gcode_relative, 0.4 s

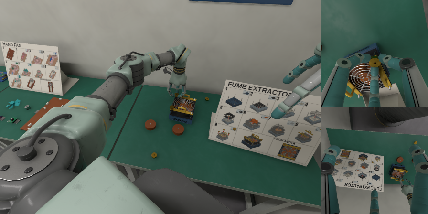R 448 -56 433, 0 0 -100, 0 100 0, 142, tips 0 -82 147, 71 41 147, -71 41 147. L 637 363 98, 0 0 -100, 91 42 0, 19, tips 0 18 146, 15 -9 146, -15 -8 146. Base. Head 38 46. Camera 91 51 645, 54 43 -72, 62 -79 0

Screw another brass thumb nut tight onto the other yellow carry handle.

T2 G91 G1 X-0.5 Y0.0 Z-0.8 A-0.2 B0.1 C-28.5 S3.8
T2 M100 (index) 1.2 0.4 0.8
